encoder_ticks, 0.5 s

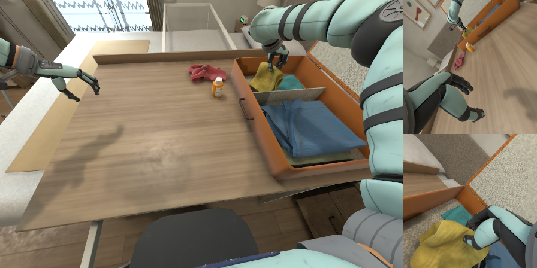R joints 118 50 -125 58 119 -100 144, 662 -397 118, 6 -13 -99, 7 -99 14, 6, tips 7 32 102, 18 48 104, 4 52 105. L joints 58 67 -19 90 129 -100 -1, 554 290 134, 2 -3 -100, -47 88 -4, 44, tips 12 -11 105, 18 -67 106, 4 -68 105. Torso joints 192. Base. Head -9 46. Camera 171 -11 429, 54 -10 -84, -15 -99 3
3385,2618,623,2711,3401,915,3691,6,7,32,102,18,48,104,4,52,105,2711,2807,1833,3068,3516,915,2032,44,12,-11,105,18,-67,106,4,-68,105,192,0,0,2048,1951,2568

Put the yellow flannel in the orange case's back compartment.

3317,2687,681,2693,3317,986,3627,0,14,43,99,17,42,101,4,47,103,2705,2802,1832,3066,3510,918,2027,44,12,-11,105,18,-67,106,4,-68,105,195,0,0,2048,1951,2568
